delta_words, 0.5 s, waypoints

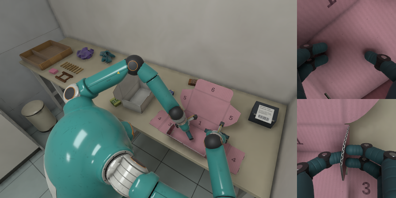R 296 798 485, 38 71 60, 84 2 -55, 0, tips 0 -11 129, 12 7 130, -12 5 129. L 158 840 535, 36 92 12, 20 5 -98, 60, tips 0 39 137, 12 -38 139, -12 -39 139. Base. Camera 855, -7 71 70, 100 10 0

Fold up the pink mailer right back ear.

R left 2 down 38 tipnear 11 tipleft 7t500506496i500492497m500495498 L right 2 down 9 away 4 tipaway 1 open 2t500500501i500500500m500497501 B500500500
